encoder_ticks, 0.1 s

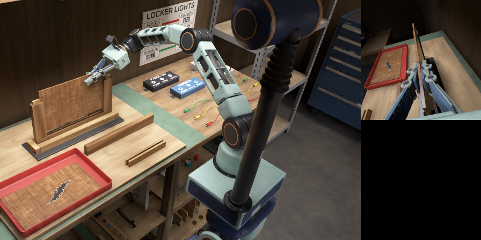R joints 17 57 13 60 55 82 64, 671 137 252, 2 91 -41, 100 -2 1, 4. Torso joints 410. Base. Camera -397 898 1026, 49 -64 -58, -73 -67 12
2240,2696,2194,2735,2669,2984,2779,4,410,0,0,2048

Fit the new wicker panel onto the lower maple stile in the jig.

2241,2710,2194,2739,2668,2975,2763,0,410,0,0,2048
